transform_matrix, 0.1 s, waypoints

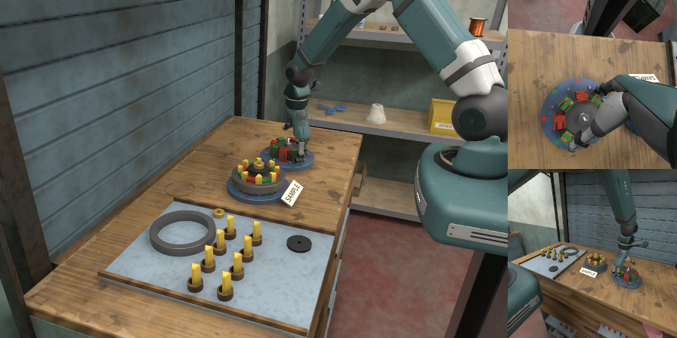R 492 -303 67, 40 -45 -80, -53 60 -60, 96, tips 15 -12 123, 21 106 124, 4 107 125. Base. Camera 270 846 571, 25 -85 -46, -95 -30 3
matrix: -0.746 -0.533 0.398 0.492 -0.666 0.597 -0.448 -0.303 0.001 -0.600 -0.800 0.067; gripper: 0.096; thumb: 0.015 -0.012 0.123; index: 0.021 0.106 0.124; middle: 0.004 0.107 0.125
base: 0.000 0.000 0.000

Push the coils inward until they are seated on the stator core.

matrix: -0.747 -0.531 0.400 0.490 -0.665 0.596 -0.450 -0.299 0.000 -0.602 -0.799 0.077; gripper: 0.086; thumb: 0.015 0.005 0.124; index: 0.021 0.105 0.124; middle: 0.004 0.106 0.125
